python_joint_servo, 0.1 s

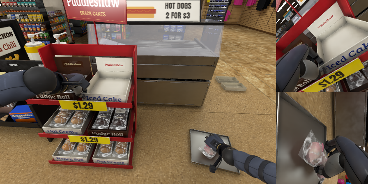R joints 54 46 -92 63 -7 -20 49, 662 -406 34, 40 -50 -77, 82 57 5, 33, tips 15 22 124, 21 69 125, 4 70 126, -13 65 121, -27 66 109. L joints 109 63 -103 117 52 -60 66, 591 259 425, 31 0 -95, -95 1 -31, 0, tips 15 -39 124, 16 -54 125, 6 -44 67, -10 -41 59, -22 -40 53. Torso joints 881. Camera 139 6 751, 83 5 -56, 7 -100 0
right.servo_j([0.934, 0.799, -1.608, 1.091, -0.127, -0.354, 0.855])
right.gripper.move(0.033)
right.move_thumb(0.015, 0.022, 0.124)
right.move_index(0.021, 0.069, 0.125)
right.move_middle(0.004, 0.070, 0.126)
right.move_ring(-0.013, 0.065, 0.121)
right.move_little(-0.027, 0.066, 0.109)
left.servo_j([1.910, 1.103, -1.790, 2.042, 0.899, -1.053, 1.149])
left.gripper.move(0.000)
left.move_thumb(0.015, -0.039, 0.124)
left.move_index(0.016, -0.054, 0.125)
left.move_middle(0.006, -0.044, 0.067)
left.move_ring(-0.010, -0.041, 0.059)
left.move_little(-0.022, -0.040, 0.053)
torso.move(0.881)

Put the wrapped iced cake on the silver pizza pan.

right.servo_j([0.905, 0.776, -1.580, 1.049, -0.164, -0.337, 0.872])
right.gripper.move(0.029)
right.move_thumb(0.015, 0.024, 0.124)
right.move_index(0.021, 0.068, 0.125)
right.move_ring(-0.013, 0.064, 0.122)
left.move_thumb(0.015, -0.044, 0.123)
left.move_index(0.017, -0.049, 0.123)
left.move_little(-0.021, -0.040, 0.053)
